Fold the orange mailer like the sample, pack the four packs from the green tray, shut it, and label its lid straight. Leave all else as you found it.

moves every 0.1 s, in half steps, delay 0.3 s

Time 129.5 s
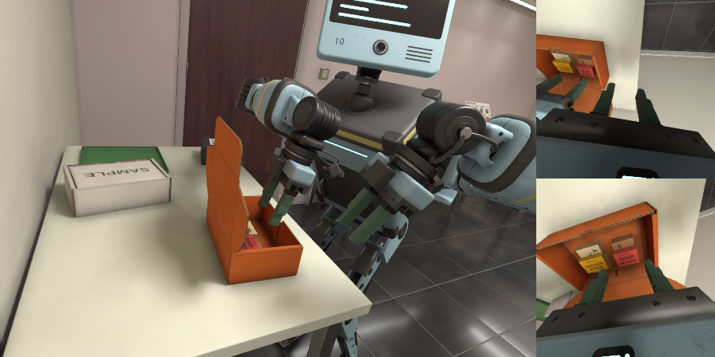C522 R512578392471595491530500405064e497531468 L543564361454589499516508402038e642538364

B490536470
B490536469
B490537468
B490537468
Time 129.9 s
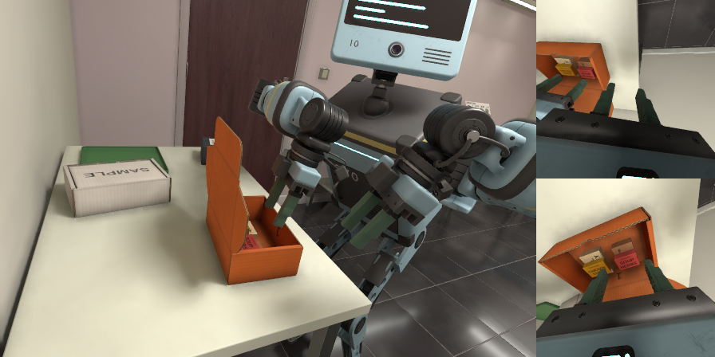C522 R515578392470595493522500402064e506531469 L543564358454589503508508401038e642538353

B491537468
B491536469
B491535470
B491533472
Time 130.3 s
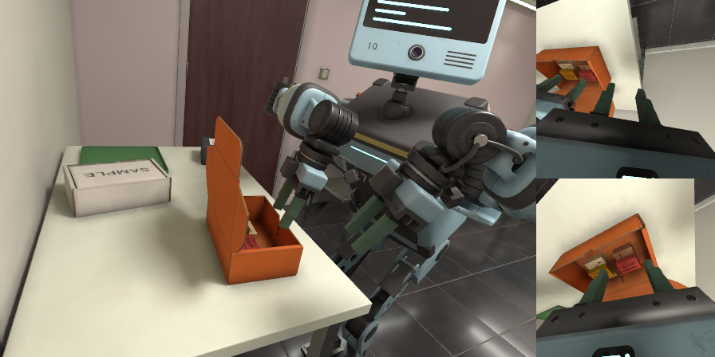C522 R519578391470595496512500401064e517531469 L543564355455589508498508400038e641538340

B492531474
B492528476
B493525479
B494522482
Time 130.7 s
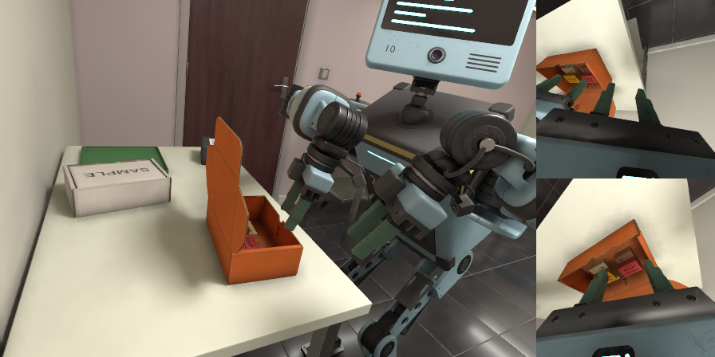C522 R522578391469595499504500400064e528531468 L543564352455589511490508401038e639538328

B495518485
B496514488
B497509491
B499505495
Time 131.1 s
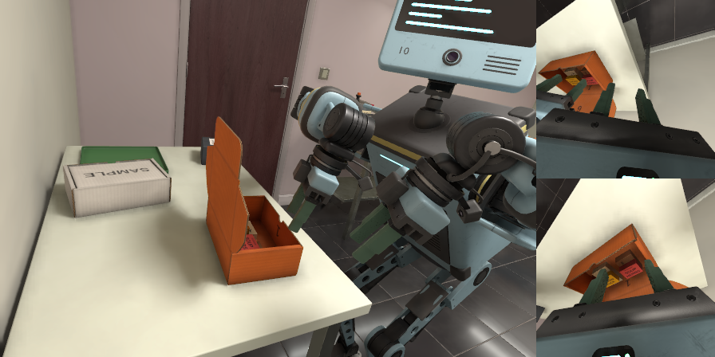C522 R525578389469595501497500400064e536531466 L543564350456589514483508402038e638538320

hold
hold
hold
hold
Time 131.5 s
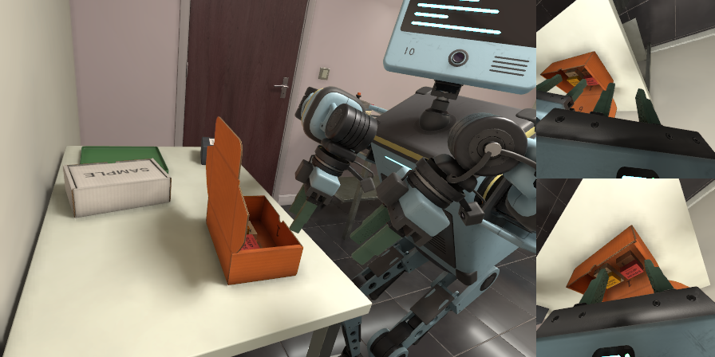C522 R525578389469595502495500400064e539531466 L543564349457589515481508402038e636538316

hold
hold
R488498516496508497472
R476498531491516491500
R464498545486522486500
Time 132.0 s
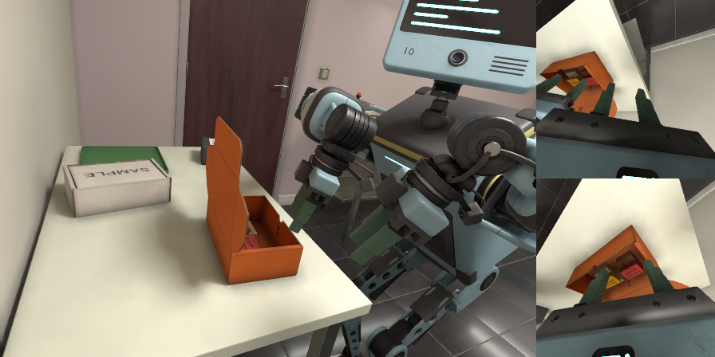C522 R525578389469595502495500400064e539531466 L543564349457589515481508402038e636538316

R457496554484526484500
R453496559484528482500
R453496557482528482500
R453496557482528482500
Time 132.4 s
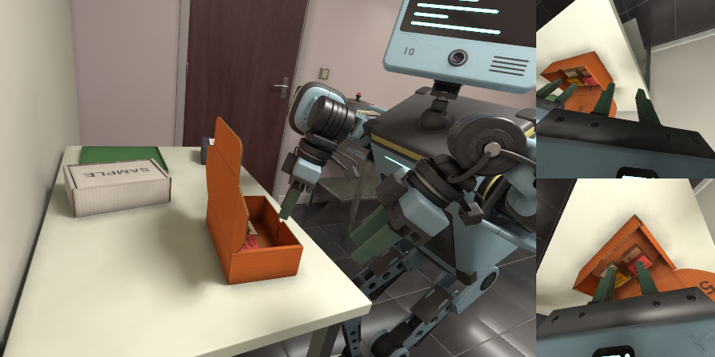C522 R519578397477597497482493402036e533532473 L543564349457589515481508402038e636538316

R455494556484528484500
R457492558484528484500
R459490558484528482500
R463484557482528482500
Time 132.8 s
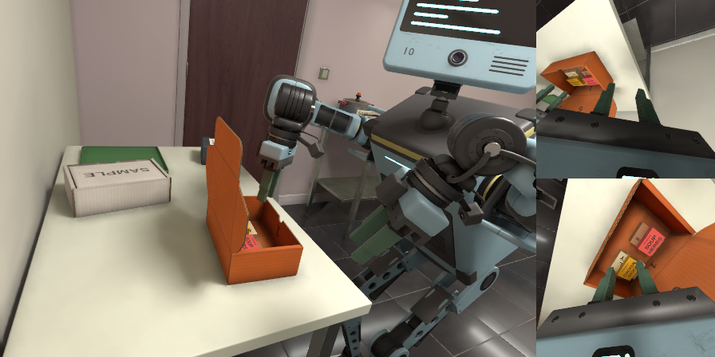C522 R509577410488598487460484410036e525535490 L543564349457589515481508402038e636538316

R467474557482528484500 L498500500
R471468556484528484500 L486500502501508504500
R475462556484528482500 L470498504501516506500
R477460555484528482500 L454498504501522508500
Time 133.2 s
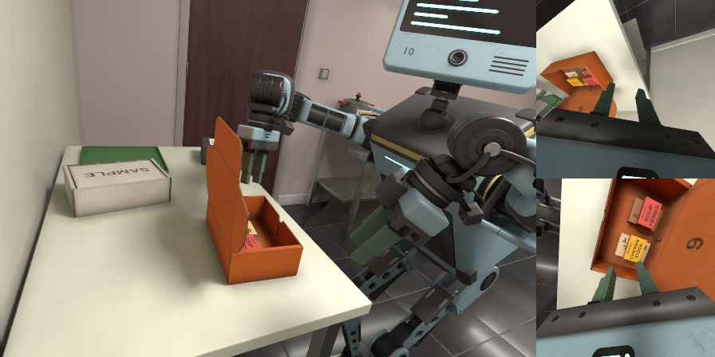C522 R500573422497597475439479424036e522539507 L543564349457589515481508402038e636538316

R477458555484528484500 L444496505502528512500
R479460553482528484500e508498559 L442498506504530512500
R478462549482528482500e509500555 L444498505504528512500
R473470540484528482500e507502539 L442496508502528514500
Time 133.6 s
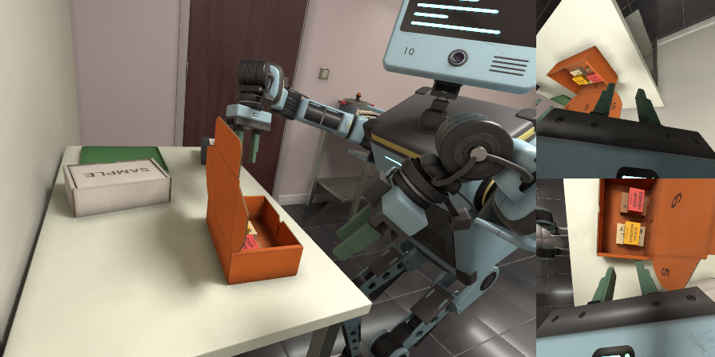C522 R494565435503593463421479442036e522540521 L535563350455586522468507406038e632539317

R467480526484526482500 L442496508502530514500
R456494506482526484500 L442498506502530512500
R444506491482528484500 L442498506502528512500
R441516478484528484500 L442498506502528514500
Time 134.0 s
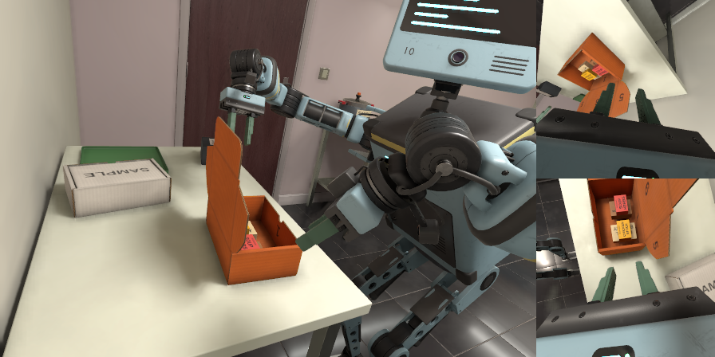C522 R489557445505586450409484463036e523540532 L522562351453581535447505416038e622540320

R442522471484528484500 L444498505502528512500
R452518474486524488500 L456500506501522510500
R465514482489516491500 L468498504501516508500
R483506490493508495500 L484498502501508504500
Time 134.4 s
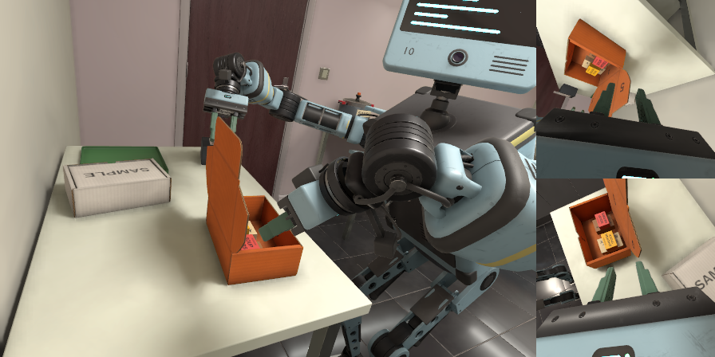C522 R477559442504578438401493485036e523544532 L510562353455576546429501430038e610543325

hold
L502500498500500500500
hold
L500500500
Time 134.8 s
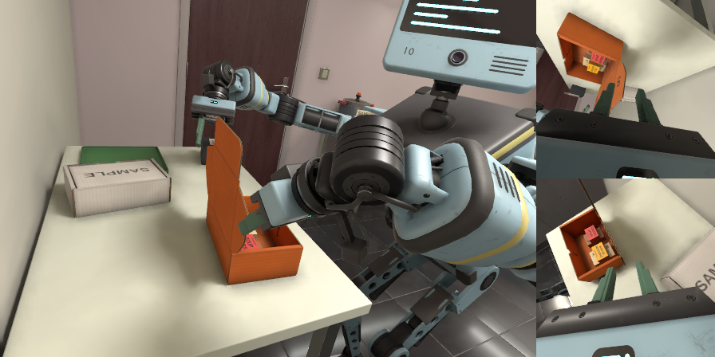C522 R470562439502574432400498495036e522547528 L504562354457574552422498437038e601544331

hold
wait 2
R506516487 L492514513e496500503
R513532474502500500500 L484528528e493504505
R514542468e499514494 L482538535
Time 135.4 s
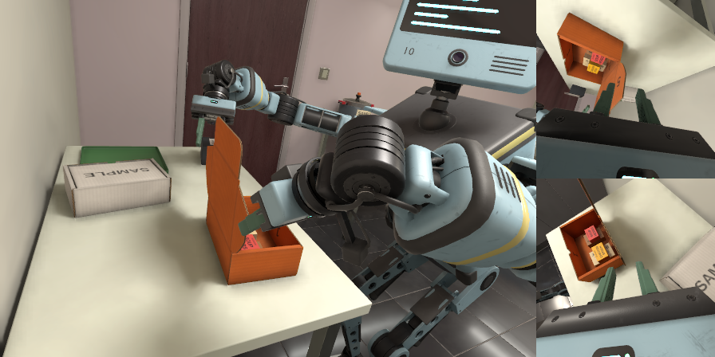C522 R471562439502574432400498495036e522547528 L504562353457574552422498437038e601544331

R514540468500502500473 L486538534500500500471
R517526480500504500500 L497526527500496500500
R521516493500508500500 L511514519500492500500
R524502499498516500500 L518502514500486502500
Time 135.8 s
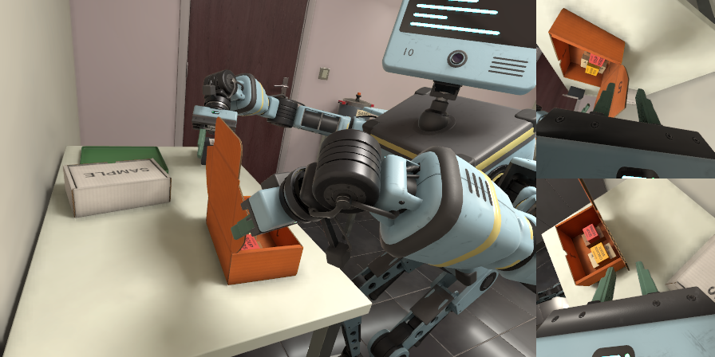C522 R473568433502574433400498495036e521549527 L501568359457574552422498437038e600545332

R526500501500522500500 L518500516500478500500
R522500499500528500500 L514500516500472500500
R518500496500532500497 L510500515502468500500
R515500494500534500500 L508498515502464502500
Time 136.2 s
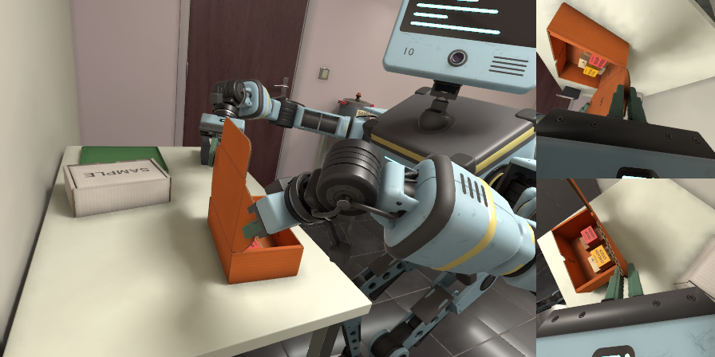C522 R477571432497574433400498502009e522550530 L503571363453574549426498433008e603547329

R513500494500536498500 L506498515502464502500
R511502494498536498505 L506500515502464500500
R513502492498536500500 L504500514500464500500
R515502492500536500500 L504498516500464500500e501474504
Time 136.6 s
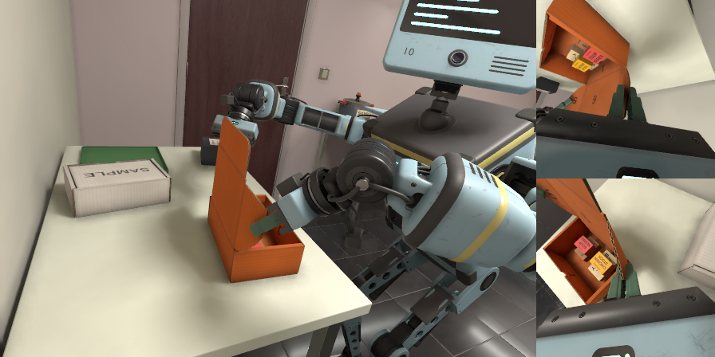C522 R482571431479574436404498529004e523548536 L506571366442573534447498415008e610545325

R513500490500536500500 L502498516500464502500e497474506
R513500488500536500500 L502498516500464502500e491478509
R511500489500538500500 L500500516502464500500e484478514
R511500489500538500500 L498498516502464500500e480480517
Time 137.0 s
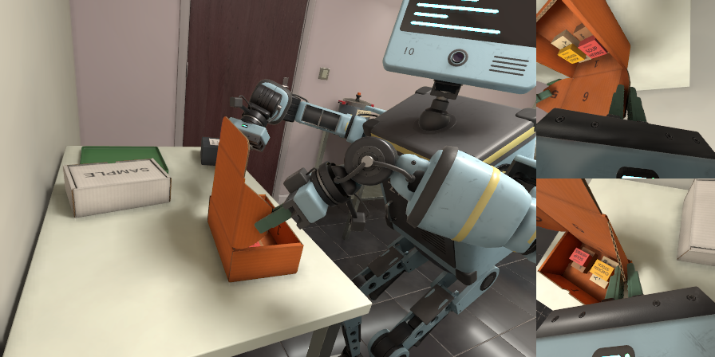C522 R484571430463573443416498553008e524545536 L507571369434573518472499404008e612540325

R509500491500530498500 L500498512500472500500
L499498506500486500500
R502500498500502500500
hold
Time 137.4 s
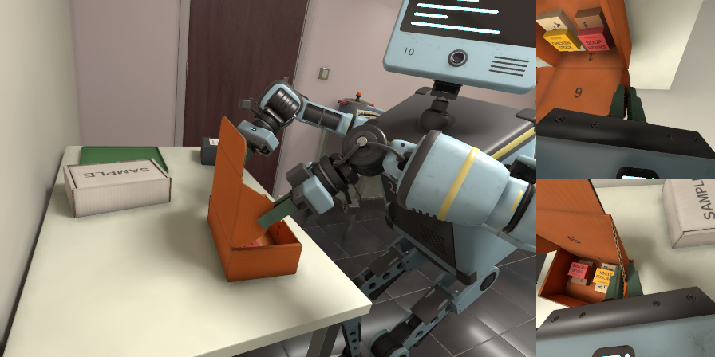C522 R487571428448573455433499574009e523542530 L508571373432573501498500400008e609536327

hold
R501500496500510500500 L501500504500490500500
R505500493500518500500 L499498508500482500500
R507500491500522500500 L499498510500478500500
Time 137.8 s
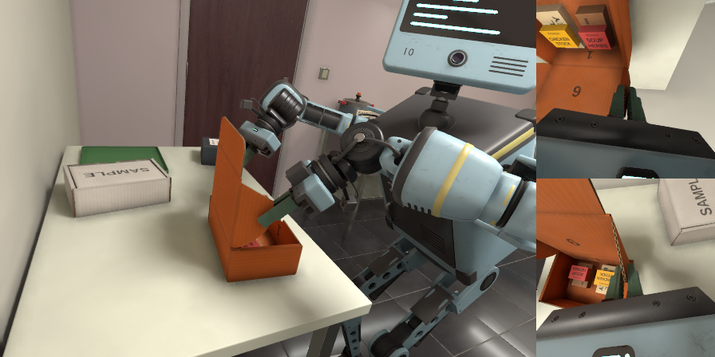C522 R487571428447573457436499577008e522542528 L507571373432573498502500400008e607535329

R507502491500522500500 L497498510500476500500
R507500489498528500500 L498498512500472500500
R506500487498534498500 L496500515500466500500
R506500485500536498500 L496500515500464502500e463484537
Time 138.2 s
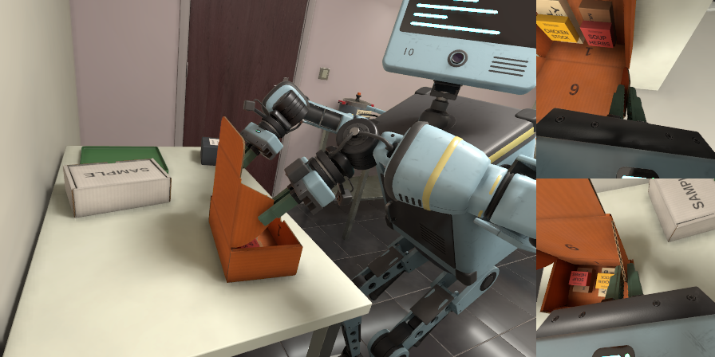C522 R488571426442573464447499585008e522541524 L507571374433573489516500401007e605534331

R506500485500532500492 L496500513500468500492e465482539
R503500492
R500500500500500500500 L500500500500498500500
R501502504499496504500 L504502497499504504500
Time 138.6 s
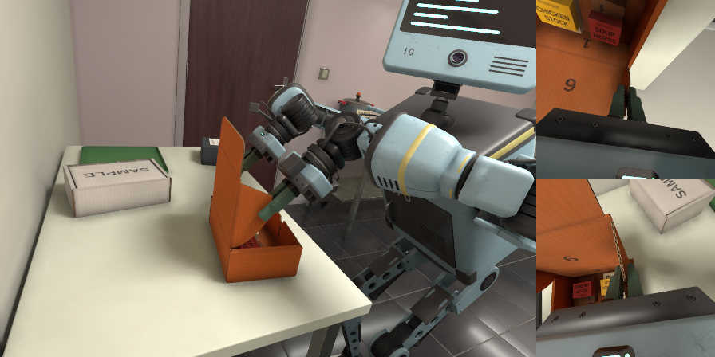C522 R489571424435573479469500595008e521539514 L507571377437573473539500408007e598531337

R505506505495498511500 L506506499495502511500
R509510507492500519500 L512510502492500519500
R513516506491500525500 L515514504489502526500
R513518506490500530500e497510510 L515518504488502530500
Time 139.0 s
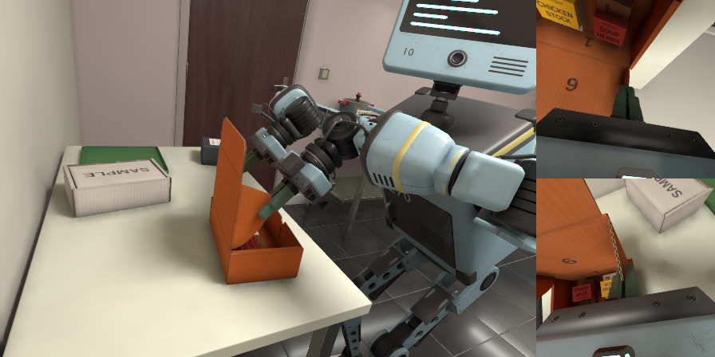C522 R490572423433571479471500596002e521539512 L507571378436571471541501409002e596530339

R515522508488500530500 L515520504486500530500e503518492
R513524508488500530500 L515522504486500530500
R511524507488500530500 L513522504486502530500
R511526505489500528500e497524494 L510524503486502528500
